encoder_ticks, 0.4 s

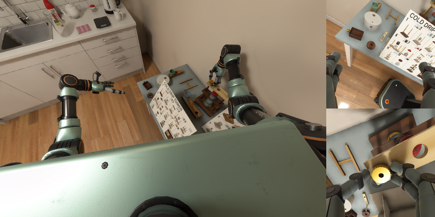R joints 34 25 64 21 -99 167, 568 -443 264, 0 1 -100, -100 -3 0, 34, tips 0 -26 146, 12 24 146, -12 25 146. L joints 19 22 83 66 -86 46, 574 216 314, 26 -70 -67, -75 -58 31, 126, tips 0 75 145, 12 -74 147, -12 -74 147. Torso joints 931. Base. Camera 115 -10 890, 42 -7 -90, -16 -99 0
2432,2334,2773,2291,917,3951,34,0,-26,146,12,24,146,-12,25,146,2268,2293,2994,2800,1074,2572,126,0,75,145,12,-74,147,-12,-74,147,931,0,0,2048

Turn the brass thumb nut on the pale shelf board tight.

2430,2332,2780,2289,914,3357,34,0,-26,145,12,25,146,-12,25,146,2268,2293,2995,2800,1074,2572,126,0,75,145,12,-74,147,-12,-74,147,931,0,0,2048
